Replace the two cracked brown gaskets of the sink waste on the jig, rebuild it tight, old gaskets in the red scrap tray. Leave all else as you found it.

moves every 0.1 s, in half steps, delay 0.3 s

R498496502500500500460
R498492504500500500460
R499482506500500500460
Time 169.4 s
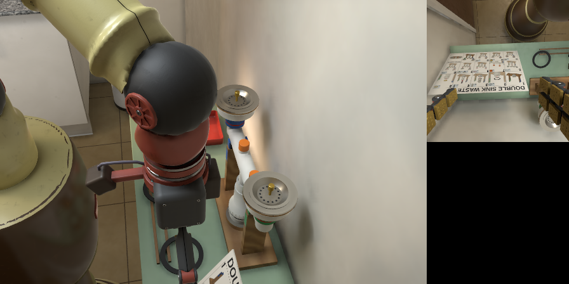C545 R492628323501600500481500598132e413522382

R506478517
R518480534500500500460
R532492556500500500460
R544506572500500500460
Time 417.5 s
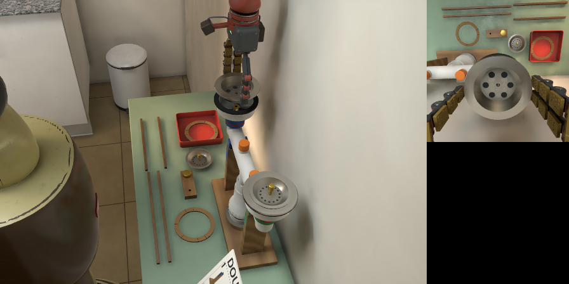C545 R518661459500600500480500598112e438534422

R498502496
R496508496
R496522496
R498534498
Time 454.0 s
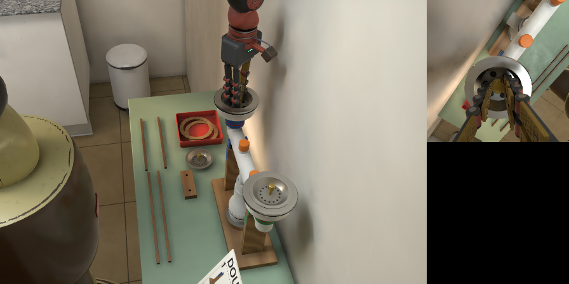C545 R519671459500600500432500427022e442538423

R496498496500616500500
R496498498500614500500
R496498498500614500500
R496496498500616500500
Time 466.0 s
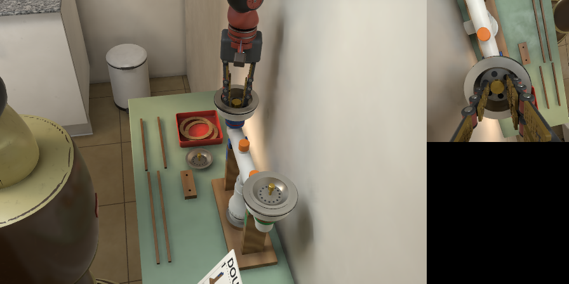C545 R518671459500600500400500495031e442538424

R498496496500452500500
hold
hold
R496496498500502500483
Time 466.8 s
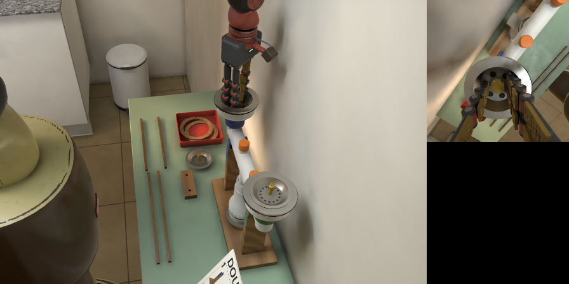C545 R518671459500600500436500423031e442538423

hold
hold
hold
hold
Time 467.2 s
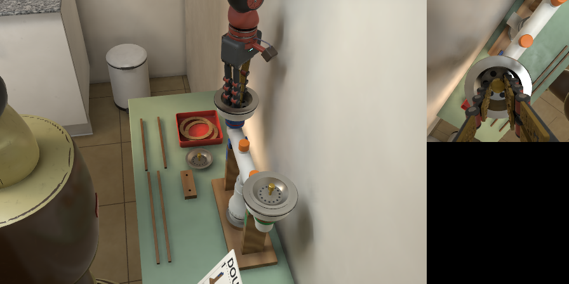C545 R518671459500600500436500423023e442538423

hold
R498496496500524500500
R498496496500568500500
R496496496500602500500
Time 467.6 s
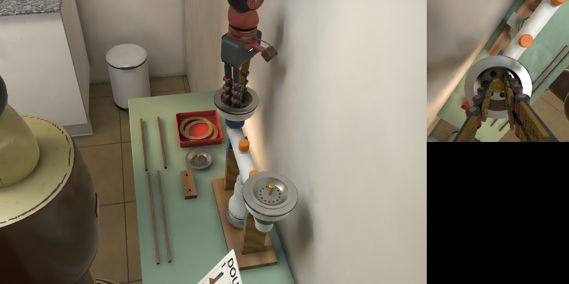C545 R518671459500600500436500423022e442538423

R496496496498614500500
R496496496498616500500
R496496496498616500500
R496496496500616500500
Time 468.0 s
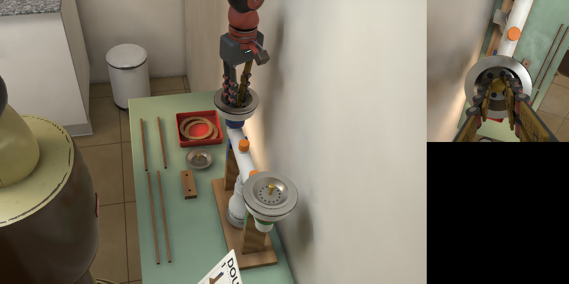C545 R519671459500600500411500454022e442538423

R496496496500616500500
R495496495498616500500
R495496495498616500500
R495496495498618500500
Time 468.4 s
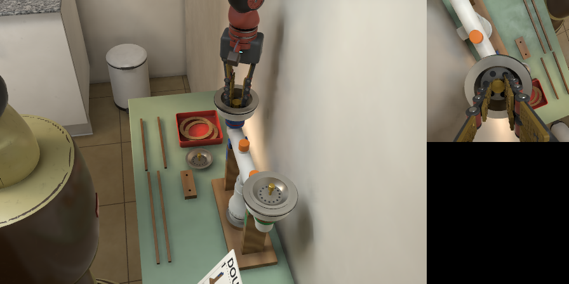C545 R519671459500600500406500533022e442538423

R494496497500618500500
R494496497500616500500
R494496497500616500500
R494496497500616500500
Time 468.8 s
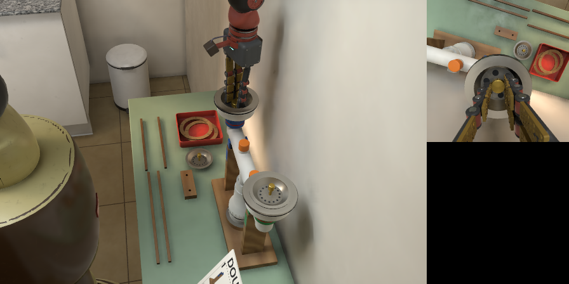C545 R519671459500600500460500592022e442538423

R494496497498616500500
R496496498498616500500
R496496498500618500500
R496496498500618500500
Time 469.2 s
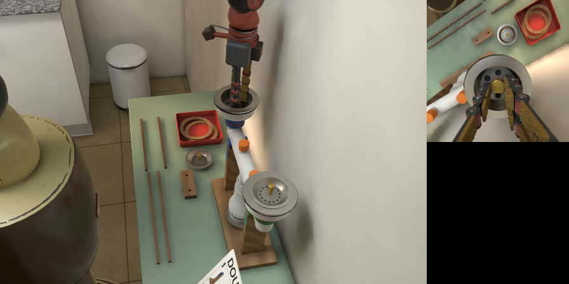C545 R519671459500600500530500595022e441538423

R496496500500616500500
R496496500500616500500
R496496500500616500500
R496496498500592500500
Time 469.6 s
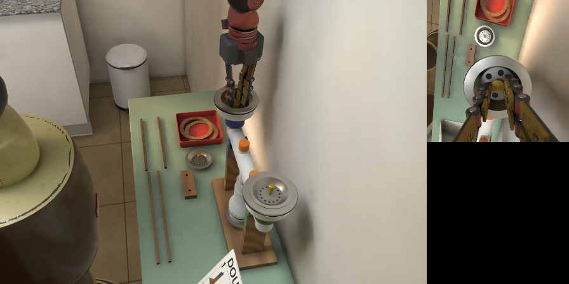C545 R519671459500600500594500534022e442538424

R498496498500548500500
R498496498500516500500
hold
hold
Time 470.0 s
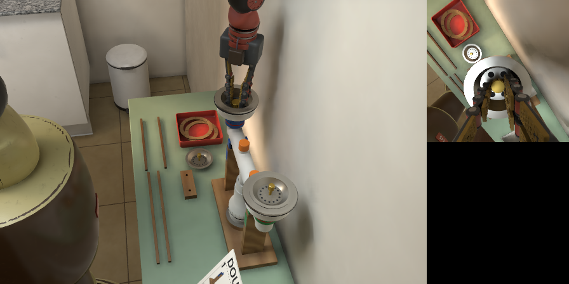C545 R518671459500600500592500460022e442538423

R498496498500500500510
R498496498500500500509
hold
hold
hold
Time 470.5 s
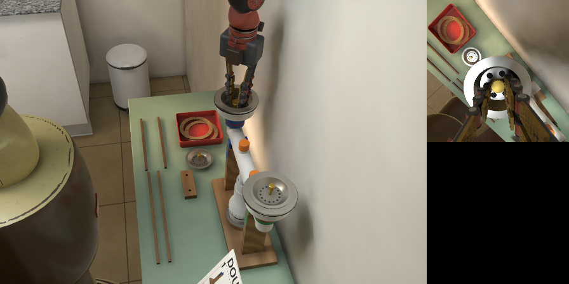C545 R518671459500600500589500454022e442538424

hold
R498496498500476500500
R496496498500432500500
R496496498502398500500
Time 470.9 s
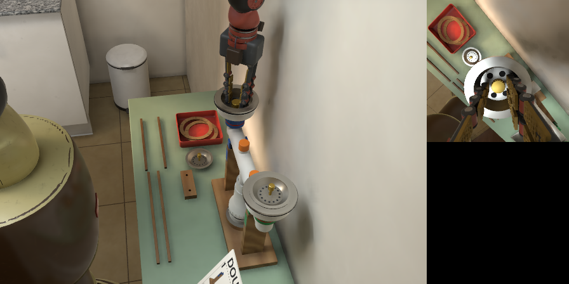C545 R518671459499600500589500454031e442538424

R498496498502386500500
R498496496502384500500
R498498496500384500500
R498498496500386500500
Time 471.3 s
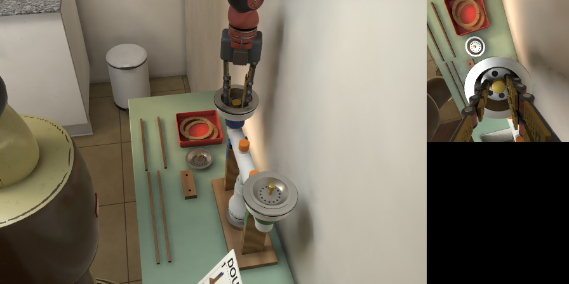C545 R518671459500600500600500503031e442538424

R498496498500386500500
R498496498502386500500
R496496498502384502500
R496496496500384502500
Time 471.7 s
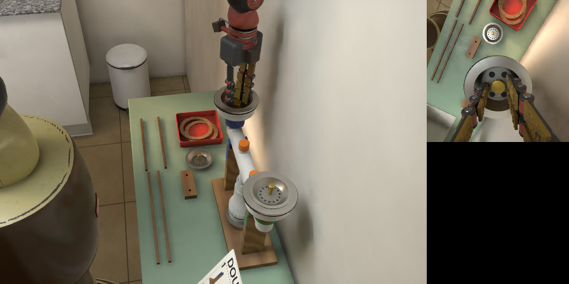C545 R518671459500600500566500575031e442538424

R498496498500384500500
R498496498502386500500
R498498498502386500500
R498498496500386500500
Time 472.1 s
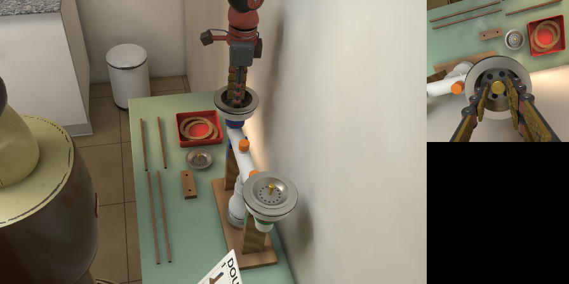C545 R518671459500600500501500600031e442538424

R498496496500384500500
R498496498500384500500
R498496498502386500500
R496498498502386500500
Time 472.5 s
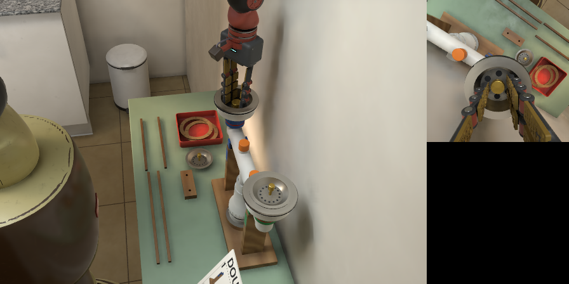C545 R518671459500600500421500561031e442538424

R496496498500386500500
R498496498500384500500
R498496498500384500500
R498498496502410500500
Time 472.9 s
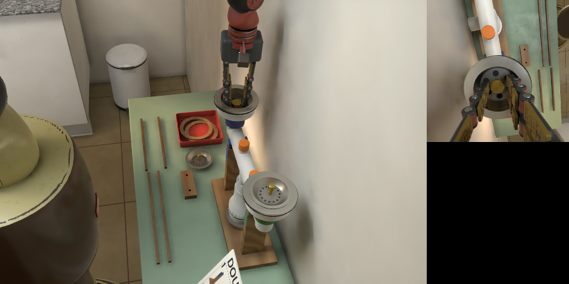C545 R518671459500600500401500484031e442538423

R498496496500454500500
R498496496500486500500
hold
R498498498500500500483
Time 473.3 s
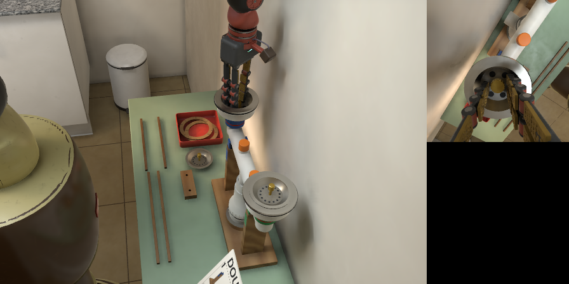C545 R518671459500600500435500424031e442538424

hold
R498496498
hold
hold
hold
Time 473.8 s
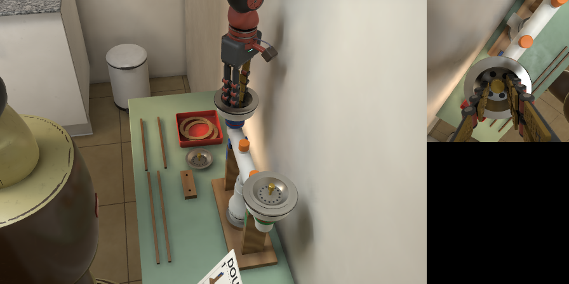C545 R518671459500600500437500423031e442538424

hold
hold
hold
hold
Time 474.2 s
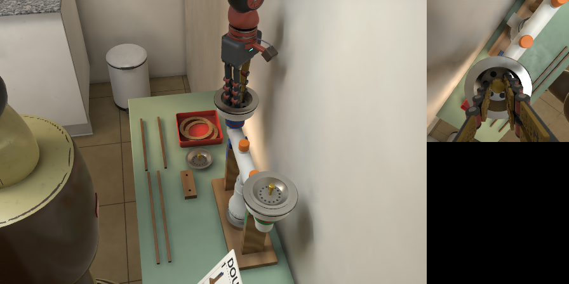C545 R519671459500600500436500423023e442538424

R496496498500526500500
R496496498500568500500
R496496498500602500500
R496496496500614500500
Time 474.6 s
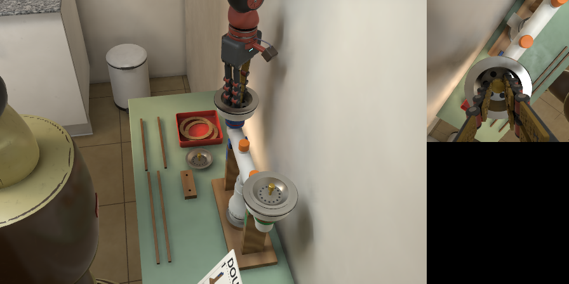C545 R519671459500600500436500423022e442538424

R496496498500614498500
R496496498500614498500
R496496498500616500500
R496496498500616500500
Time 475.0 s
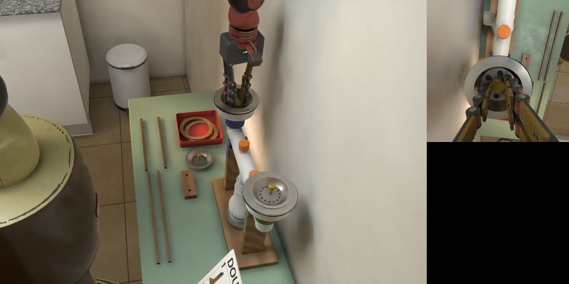C545 R519671459500600500404500474022e442538423

R496496498500616500500
R496496498500614500500
R496496498500614500500
R496496498498616500500
